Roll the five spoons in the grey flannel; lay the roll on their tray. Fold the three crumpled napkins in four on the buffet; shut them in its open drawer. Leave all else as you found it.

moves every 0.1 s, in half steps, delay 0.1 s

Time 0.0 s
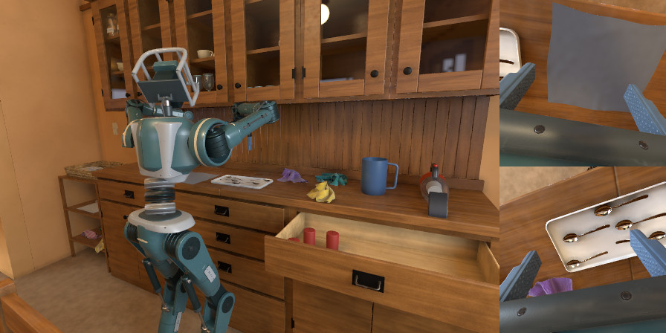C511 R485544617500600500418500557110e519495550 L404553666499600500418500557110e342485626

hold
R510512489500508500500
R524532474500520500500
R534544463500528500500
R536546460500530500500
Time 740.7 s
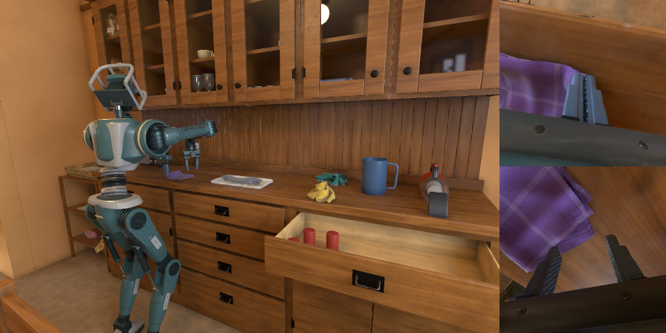C511 R401586690500600500584500554055e441515628 L360592684512599492417514555002e291499705

R497520483500468500500
R496518485500474500500
R496514489500482500500
R497508496500490500500
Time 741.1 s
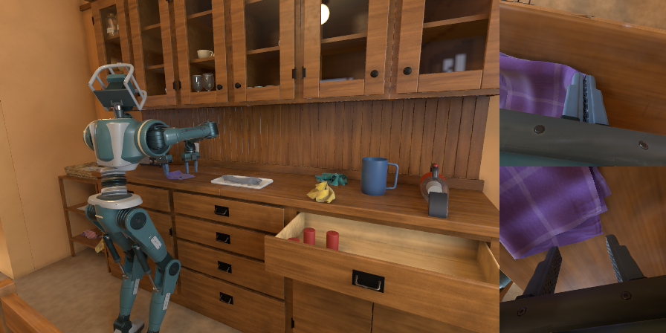C511 R400590686500600500569500572055e443517627 L360592684512599492417514555002e291499705

hold
R500500500
hold
hold
R500506500
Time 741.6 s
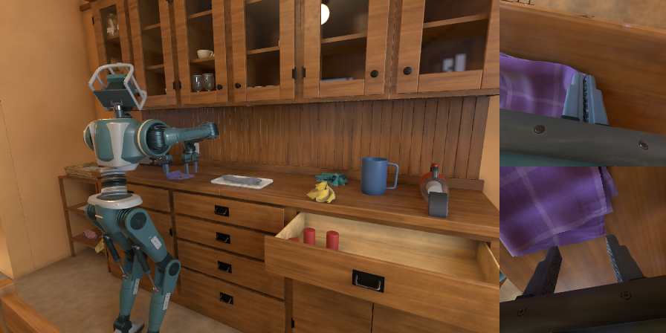C511 R400591686500600500566500575055e443518627 L360592684512599492417514555002e291499705

R500512500
R498520499500498500500
R497522501
R497520501498498499500
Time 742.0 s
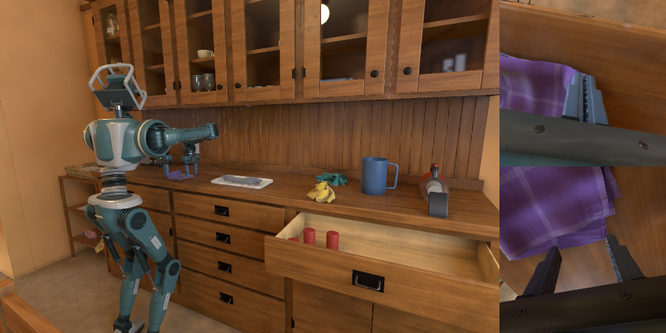C511 R400594686500600500565500576055e443519627 L360592684512599492417514555002e291499705

R498514499
R498508499500498500500
hold
hold
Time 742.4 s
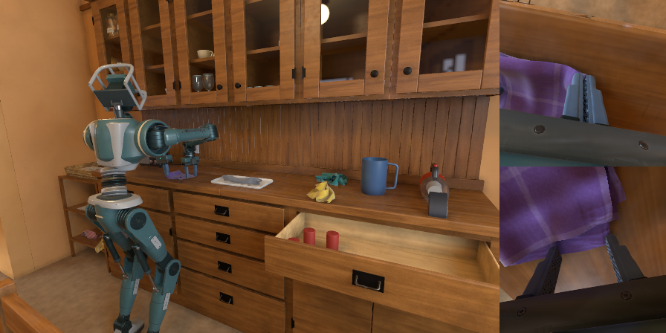C511 R400596686500600500564500576055e442521628 L360592684512599492417514555002e291499705

hold
R500502500
R500504500
R500506500
R500506500
R500506500
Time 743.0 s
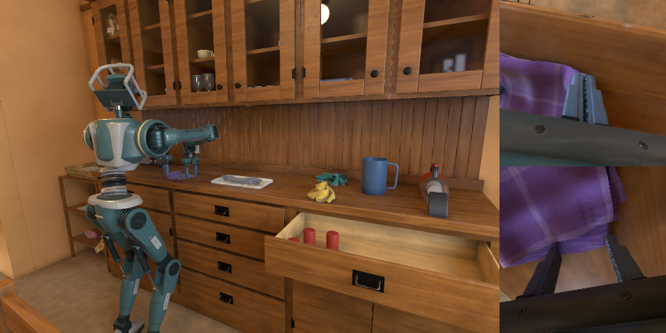C511 R400597686500600500564500576055e442521628 L360592684512599492417514555002e291499705

R500508500
R500508500500500500494
R499508497
R498506495500500500494
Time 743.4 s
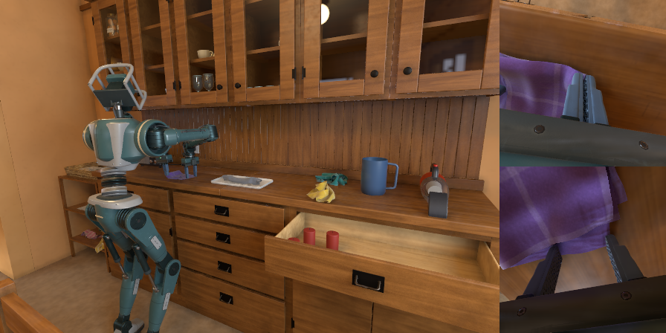C511 R399597686500600500564500576051e442521628 L360592684512599492417514555002e291499705

R496506494498500499494
R496506494
R498506495500500500494
R498506495
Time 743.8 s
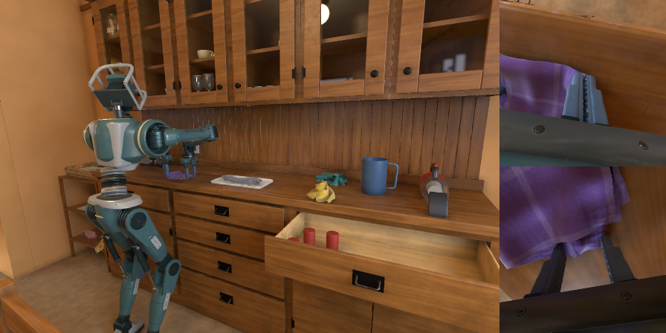C511 R399597685500600500564500576039e442521628 L360592684512599492417514555002e291499705

R498506495500500500494
R496506494498500499500
R498506495498500499494
R496506494
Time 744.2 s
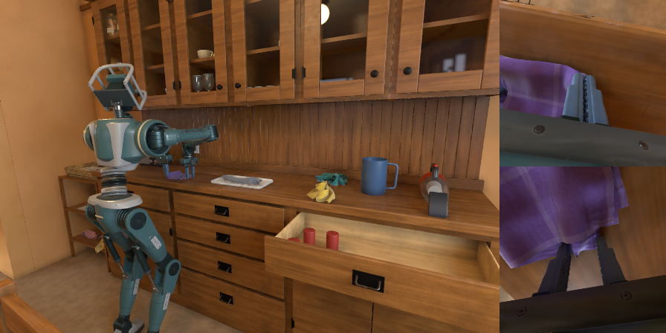C511 R398597684500600500565500576028e443521627 L360592684512599492417514555002e291499705

R498508495500500500494
R496506494
R498506495498500499494
R496508494
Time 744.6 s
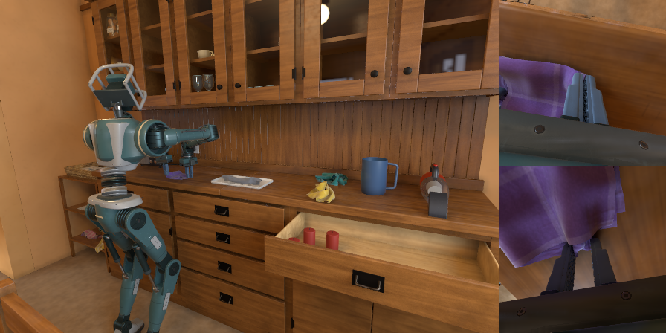C511 R397597683500600500565500576016e443521627 L360592684512599492417514555002e291499705

R496506491498500499495
R496506491
R498506495500500500496
hold
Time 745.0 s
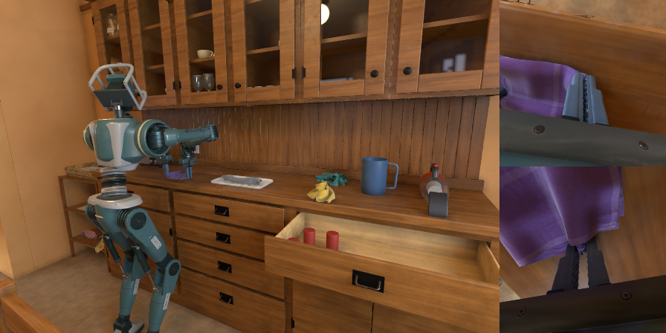C511 R396597682500600500564500576009e443521627 L360592684512599492417514555002e291499705

R501508498
hold
R501508498498500499497
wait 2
R506506496 L505500498
R510504494 L509502496
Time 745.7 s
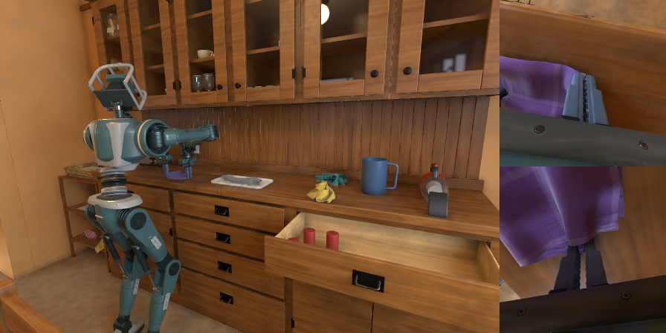C511 R396597682500600500565500576008e443521627 L360592684512599492417514555002e291499705

R520502488500500500497 L518504491
R529500483 L525504486
R538498479498500499497 L535504480503500504500
R545498478 L543504477504500504500
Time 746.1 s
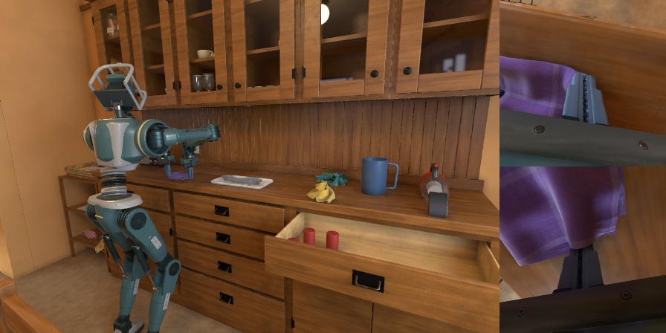C511 R401597679500600500565500576002e446521624 L364593682511599492417514555002e295500705

R549498473500500500500 L547502474505500507500
R550498471500500500504 L548502475505500507500
R549498473 L547502474507500508500e570496477
R546500476 L544502475505500507500e566496475
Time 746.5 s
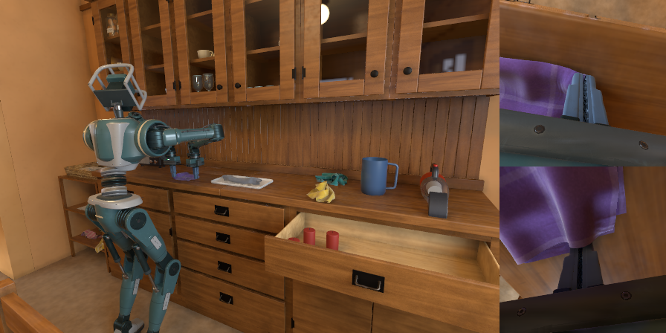C511 R411597673500600500565500576002e452520616 L374594676506600496417507555002e309500703

R540500478 L537502480506500505500
R533500483 L530502484504500504500
R521500488 L521502488
R513500493 L513500493501500503500
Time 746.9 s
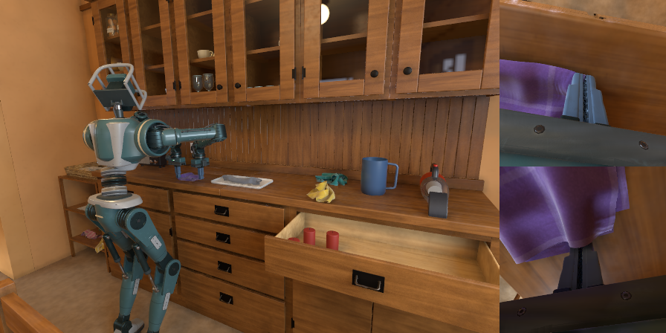C511 R419597669500600500564500576002e456519608 L382594672501600500417501555002e321500698

R506500496 L506500496
hold
hold
hold
L499500502500500500538
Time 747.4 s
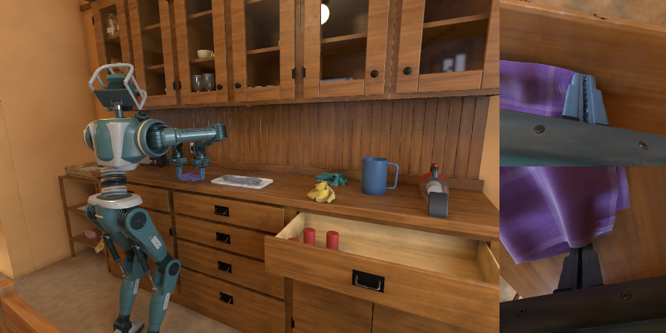C511 R420597668500600499564500576002e457519607 L383594671500600500417500555002e323501697

L497498501
L497498501
L499498502
L499498502
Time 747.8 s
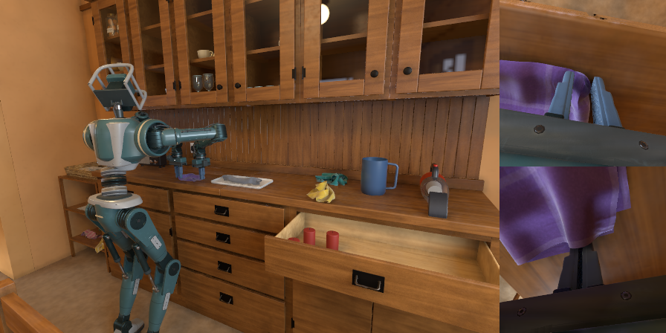C511 R420597668500600499565500576002e457519607 L383594671500600500417500555027e323500697

L498498504
R500498500 L496494503
L496488500
R500498500 L494476499
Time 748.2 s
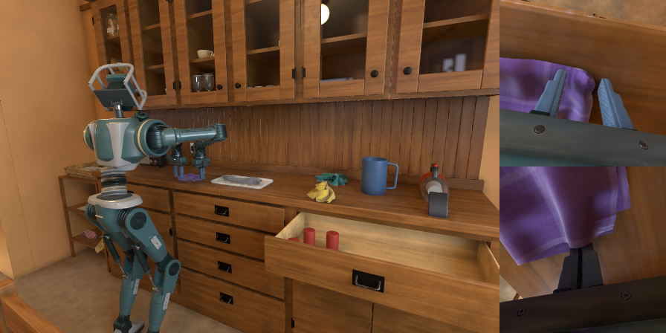C511 R420597669500600499564500576002e457519607 L382593672500600500417500555040e322500697

R500496500 L490466502
L488460501
R500494500 L487458503500500500516
R500492500 L484466505500504500500
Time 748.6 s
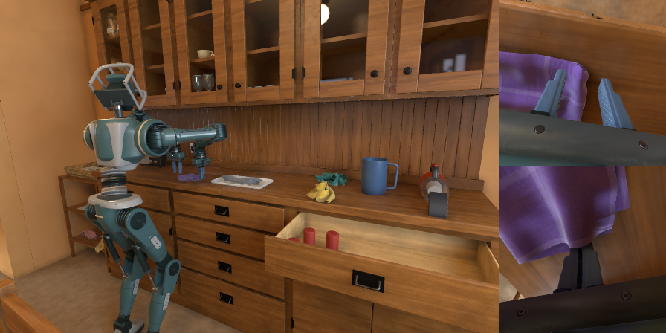C511 R420596669500600499564500576002e457519607 L380585672501600501417500555041e319496698

R499488502 L479478512500508500500e474482503
R497482501 L467488517500514500500
R495476502 L456488525500520500500
R494470504 L444488530500526500500
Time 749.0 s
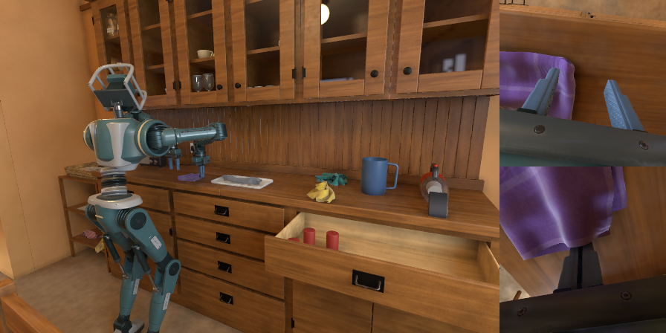C511 R420593669500600500564500576002e457518607 L374581675501600501421500562056e312492699

R494464504 L438488534499528502500
R494462504 L435488537499530502500e428494511
R494464504 L435486537502530501500
R493464505e496476503 L433486536502530501500
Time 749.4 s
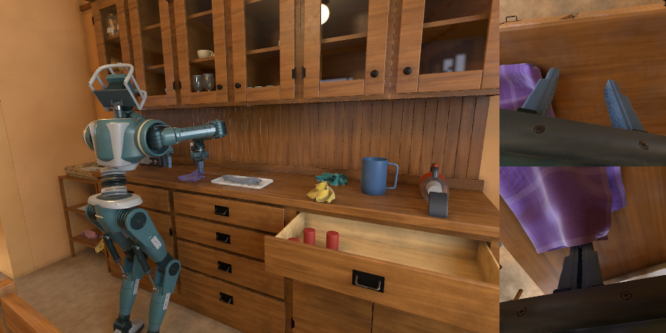C511 R419585670500600500565500576002e457515607 L361578683501600500437500577056e297492702

R494464504 L435486537500530500500
R493466505 L440488535499530502500
R490470506 L448490532501530503500
R486472511 L456490534502532501500
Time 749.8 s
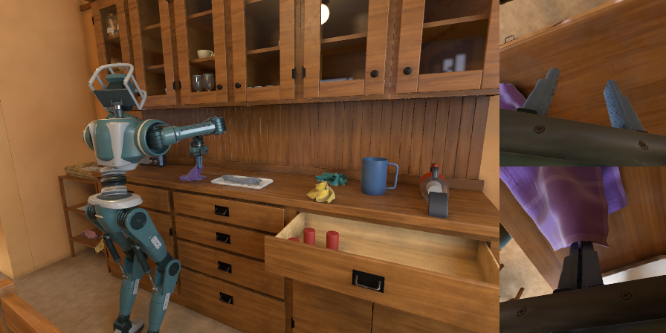C511 R417577671500600500564500576002e456510607 L347575690501600500456500590056e280492703

R480474512 L459490533500534500500
R477474515 L461490534500536500500
R478474516 L462488535500538500500
R478474516 L462488535501538503500e459504488
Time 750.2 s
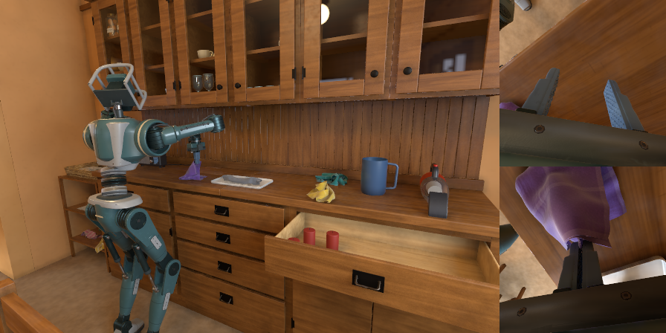C511 R413572674500600499565500576002e454508611 L338573698501600500480500598056e267495702

R477476515 L462490535502536501500e460504486
R477476515 L462490535500536500500
R477474515 L462490535500536500500
R478474516 L462488535502536501500
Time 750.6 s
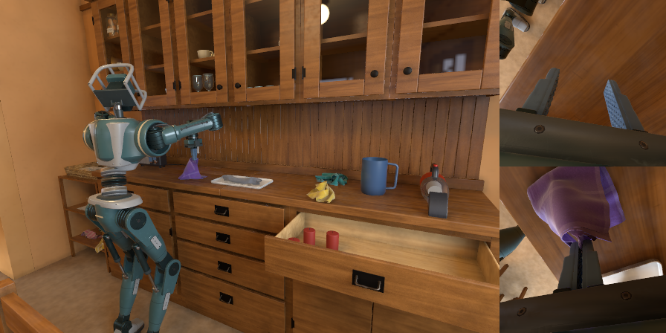C511 R408566677500600499565500576002e450505615 L330570705501600500508500600056e258497699

R479476514 L462488535502536501500
R480478512 L466490532500534500500
R483480512 L470492528500530500500
R487486509 L479494519502522501500
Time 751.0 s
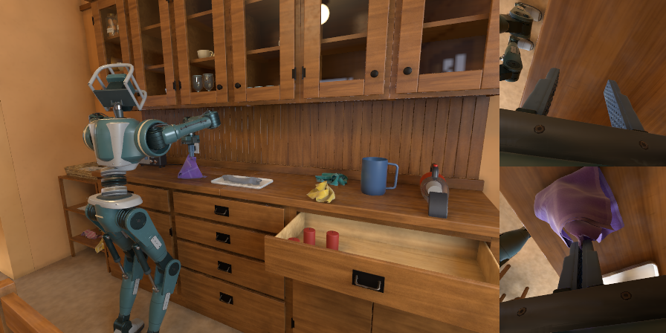C511 R403561680500600499565500576002e447503619 L322568712501600500533500594056e250501696

R493490505 L487496512502512501500
R496496503 L495498506500506500500
hold
hold
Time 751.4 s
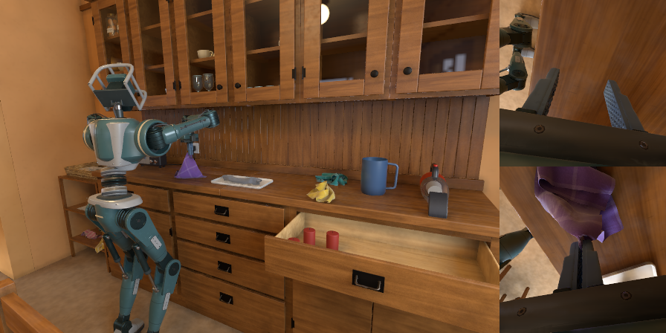C511 R402559681500600500565500576002e446502620 L320567715501600500541500591056e248502695

R500500500
hold
hold
hold
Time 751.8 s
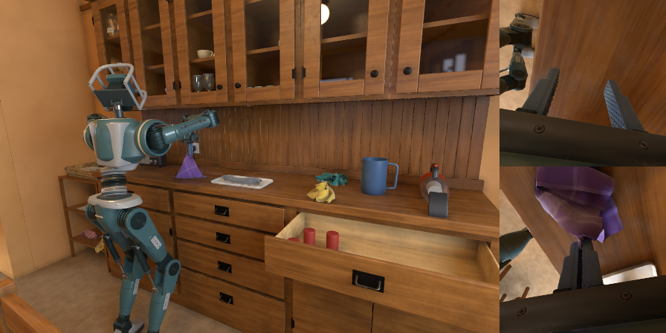C511 R402559681500600500565500576002e446502620 L320567715501600500541500591056e248502695

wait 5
R500500496 L505500498
R501502489 L513500497
R502504483 L523500494e527484509
R505506478 L533500492499502502500
R506508470 L545498491
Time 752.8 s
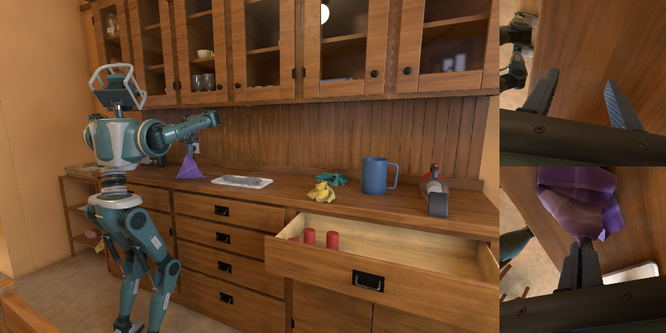C511 R402560679500600500565500576002e447502619 L323567714501600500541500591056e250500696

R505508462 L555500488500502500500
R506510456 L565500486
R507512450e520496465 L573500483500502500500
R508514448 L576502482500504500500
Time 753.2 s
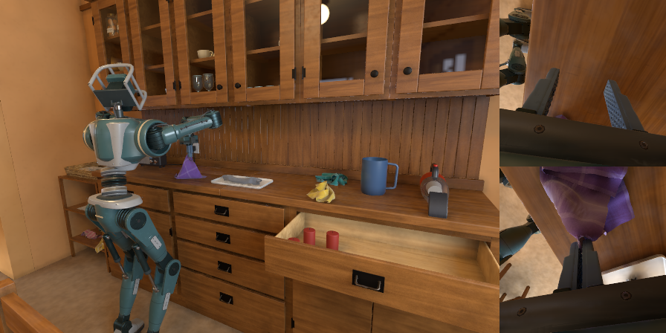C511 R403561671500600500565500576002e451503613 L334567712500600500543500590056e261497700

R506514452 L576502482500504500500e576486514
R503518459 L576506482500504500500e578488510
R502524465 L576510482500504500500
R503526468 L574512481500504500500
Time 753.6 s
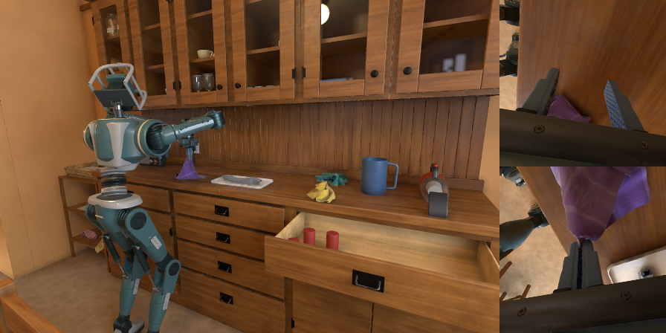C511 R404565661500600500565500576002e455503606 L351568708499600500545500589056e278494703

R502526470 L576512482501504498500
R502524470 L577512481501504498500
R503524468 L577512481500506500500e575504493
R503524468 L574512481500506500500e575504489
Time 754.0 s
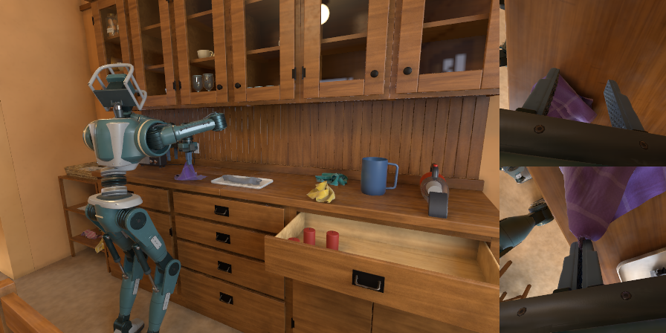C511 R405570654500600500565500576002e457506601 L367571703499600500548500588056e295496704

R502526470 L574512481
R502526470 L576512482501504498500
R502524470 L576512482501506498500
R503522472 L572514480
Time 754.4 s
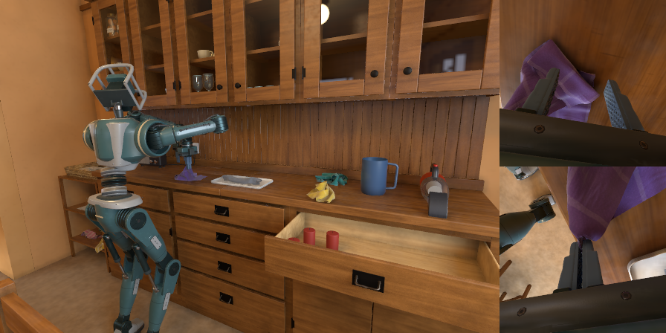C511 R405576647500600500565500576002e459508597 L384573699499600500551500586056e312499701

R503520477 L570516477500504500500e570518472
R502512483 L566524475500504500500e564520470
R500506491 L564530470e563528469
R500504496 L561532468500502500500e557530466
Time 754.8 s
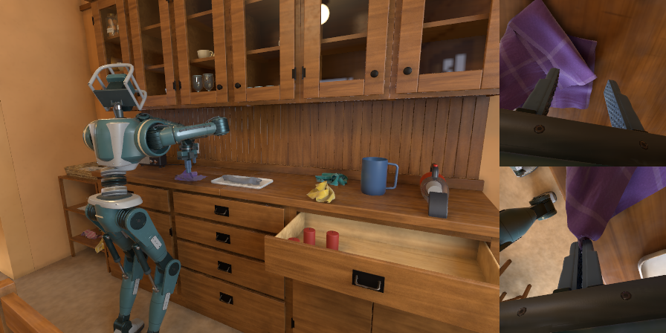C511 R406580642500600500565500576002e461511593 L399577694499600500554501584056e327503695

R500502496 L561532468501504498500
R500502496 L557530471
R502502496 L549526473
R501502498 L539520480500502500500
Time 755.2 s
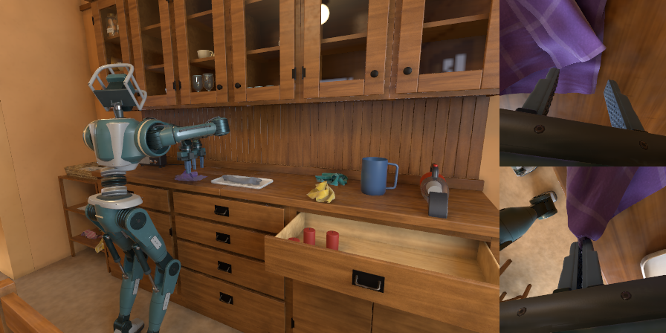C511 R406580641500600499565500576002e461511593 L412584687499600500555500583056e340511688

R501502498 L531516482
L521512488
L514508494
hold
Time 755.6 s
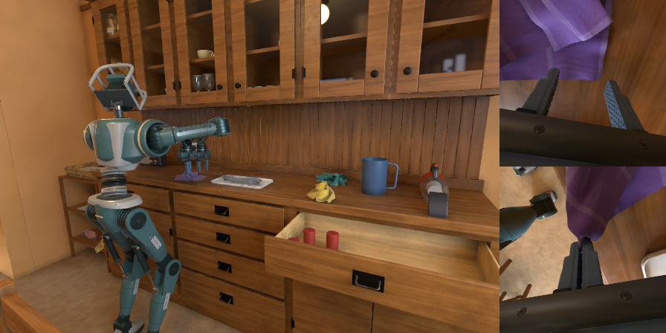C511 R406581641500600499565501576002e461511592 L419588684499600500556501583056e346516681

R500500500
L500500500
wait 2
L501502498500496500500
L502506496500492500500
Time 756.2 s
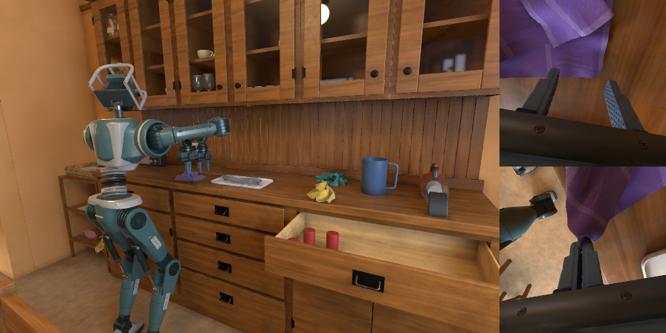C511 R406581641500600499565501576002e461511592 L420588683499600500556500583056e347517680

L503512495500486500500
L503518490501478498500
L504520488501476498500e504504496
L503520490498476499500e505504494
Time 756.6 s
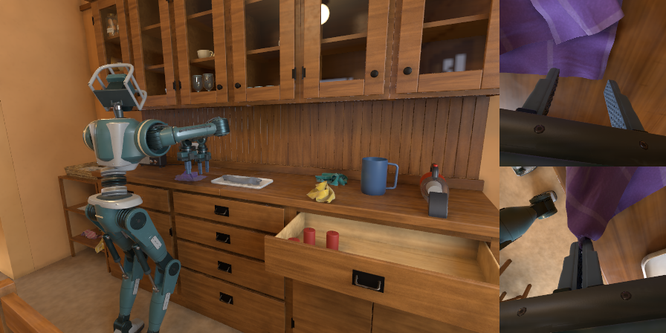C511 R406581641500600499565501576002e461511592 L421590682500600500547500588056e348518680

L504520493498484499500
L502518496500492500500
L500514500
L499512502
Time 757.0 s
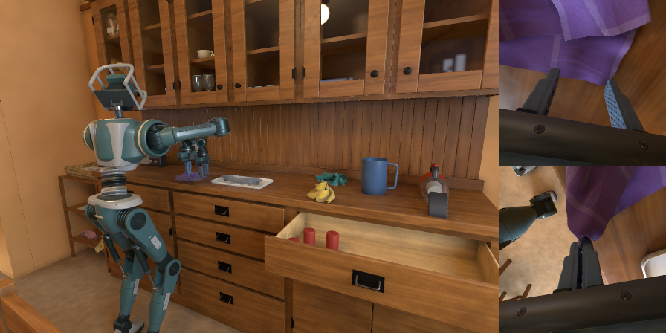C511 R406581641500600499565501576002e461511592 L421595680500600500536500593056e349520678

hold
L500502500
hold
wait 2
L500504500
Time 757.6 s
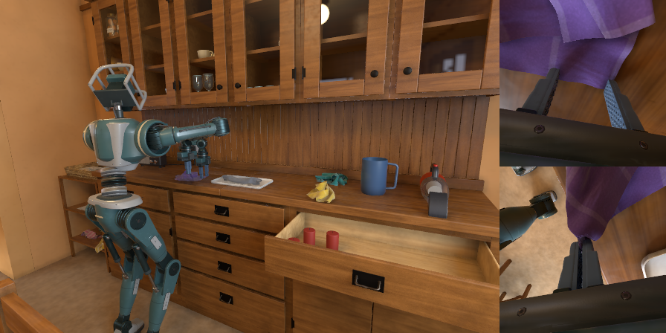C511 R406581641500600499565501576002e461511592 L421596680500600500536500593056e349521678

L500506500
L500506500
L500506500
L500506500
